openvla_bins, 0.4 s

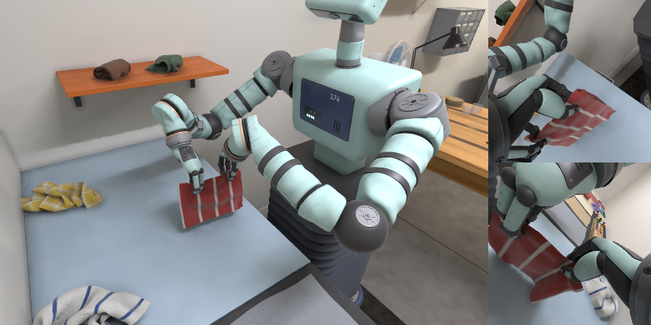R -127 66 757, -3 85 53, 52 46 -71, 0, tips 14 36 102, 17 49 105, 4 47 104. L -40 39 804, -4 84 54, 53 48 -70, 1, tips 13 -34 103, 18 -48 105, 4 -47 104. Base. Camera 1414, 3 -84 -53

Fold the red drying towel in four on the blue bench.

140 119 149 130 127 127 0 128 128 128 128 128 128 128 128 128 139 119 148 128 128 128 0 128 128 128 128 128 128 128 128 128 128 128 128
